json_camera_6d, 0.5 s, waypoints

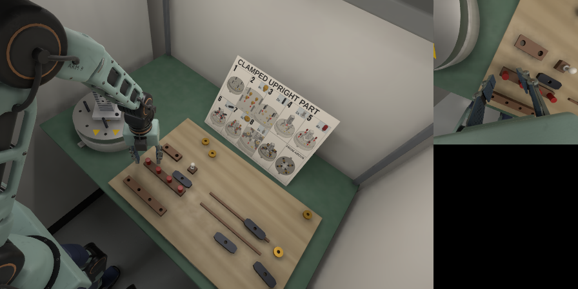R -239 47 849, -12 54 83, 99 1 14, 60. Base. Camera 821, 12 -54 -83
{"arm": {"position": [-0.239, 0.047, 0.849], "rotation": [-0.066, -0.839, 0.540, 0.990, 0.012, 0.140], "gripper": 0.060}, "base": [0.000, 0.000, 0.000]}

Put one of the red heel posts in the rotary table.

{"arm": {"position": [-0.240, 0.051, 0.856], "rotation": [-0.066, -0.840, 0.538, 0.991, 0.009, 0.136], "gripper": 0.060}, "base": [0.000, 0.000, 0.000]}
